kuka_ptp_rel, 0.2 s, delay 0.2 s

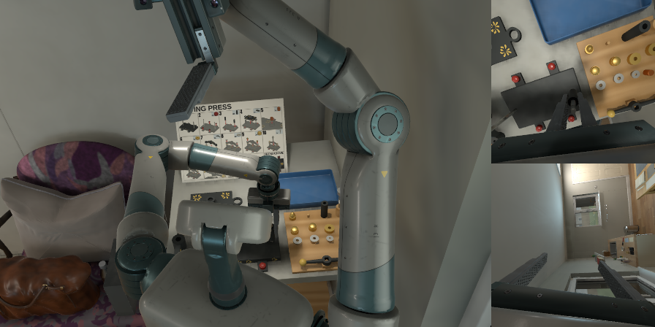R joints 144 -9 -47 63 51 86 53, -3 -6 1904, -93 -35 8, 1 -25 -97, 128. L joints 85 41 -99 111 -98 81 -87, 556 194 946, 0 0 -100, 38 -93 0, 23. Torso joints 783. Base. Camera -316 -307 2119, 63 41 -66, 49 -87 -7

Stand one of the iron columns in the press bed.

L: PTP_REL {A1 -0.03, A2 0.01, A3 0.00, A4 0.10, A5 -0.06, A6 -0.01, A7 0.09}
L: GRIP(0.4)
